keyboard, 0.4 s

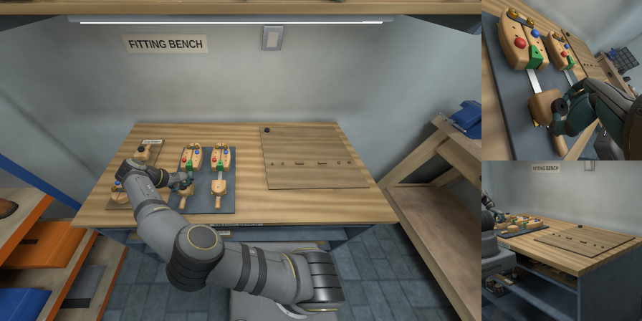R -224 568 347, 0 100 0, 86 0 50, 14, tips 14 20 91, 14 56 92, 6 38 53. Base. Head 0 49. Camera 624, 0 76 65, 100 0 0

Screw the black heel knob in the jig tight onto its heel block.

> q4 z3 thumb -2 -9 3 index -2 12 5
